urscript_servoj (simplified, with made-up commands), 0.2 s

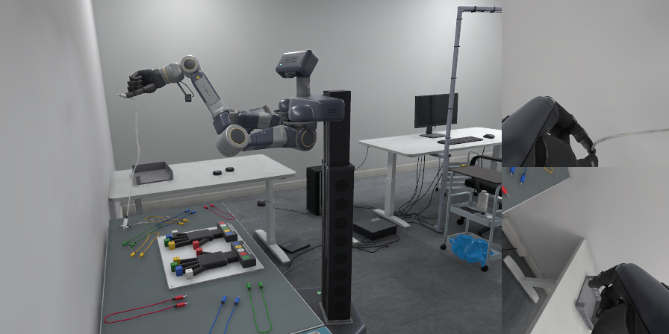R joints -10 99 80 136 -52 -101 -153, 323 -456 1069, 19 -60 -77, 95 31 0, 72, tips 15 -12 123, 15 106 124, 6 43 74, -10 40 66, -21 39 60. L joints 29 98 -30 66 32 -77 -59, 692 315 1394, 67 66 -34, -70 71 1, 0, tips 14 -37 123, 16 -59 125, 7 -45 64, -10 -43 57, -22 -42 52. Torso joints 582. Base. Camera 303 1592 1451, -2 -97 -25, -100 3 -4
right: servoj([-0.1754, 1.7268, 1.3965, 2.3748, -0.9077, -1.7713, -2.6682])
right: rq_move(64)
right: set_thumb([0.015, -0.012, 0.123])
right: set_index([0.015, 0.106, 0.124])
right: set_middle([0.006, 0.043, 0.074])
right: set_ring([-0.010, 0.040, 0.066])
right: set_little([-0.021, 0.039, 0.060])
left: servoj([0.5024, 1.7021, -0.5303, 1.1438, 0.5581, -1.3497, -1.0375])
left: rq_move(254)
left: set_thumb([0.014, -0.037, 0.123])
left: set_index([0.016, -0.059, 0.125])
left: set_middle([0.007, -0.045, 0.064])
left: set_ring([-0.010, -0.043, 0.057])
left: set_little([-0.022, -0.042, 0.052])
set_torso([0.582])
set_base([0.000, 0.000, 0.0000])

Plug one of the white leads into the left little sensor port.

right: servoj([-0.1891, 1.7303, 1.3798, 2.3925, -0.9179, -1.7783, -2.6705])
right: rq_move(65)
right: set_index([0.016, 0.106, 0.124])
right: set_little([-0.021, 0.038, 0.060])
left: servoj([0.5183, 1.6968, -0.5198, 1.1534, 0.5660, -1.3528, -1.0438])
left: rq_move(255)
left: set_thumb([0.015, -0.043, 0.121])
left: set_index([0.017, -0.052, 0.123])
left: set_little([-0.021, -0.042, 0.051])
set_base([-0.005, 0.028, 0.0844])
